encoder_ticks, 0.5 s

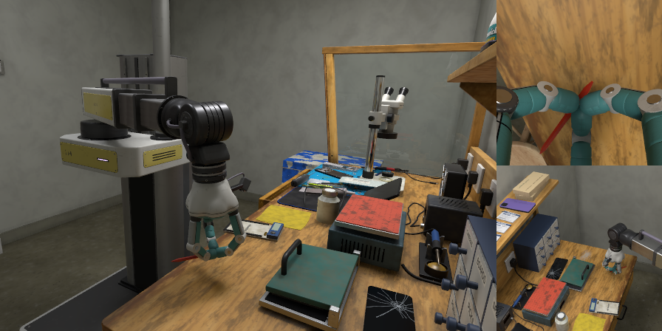R joints -67 101 101 4 -88 19, 289 606 41, -5 6 -100, 67 74 1, 1, tips 0 -9 132, 5 6 132, -6 6 133. Torso joints 566. Camera 721 896 341, -86 -45 -24, -47 88 4
1286,101,101,2092,1049,2266,1,0,-9,132,5,6,132,-6,6,133,566

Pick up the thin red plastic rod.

1340,68,68,2370,1187,2211,5,0,6,121,-12,-7,114,11,-6,115,565
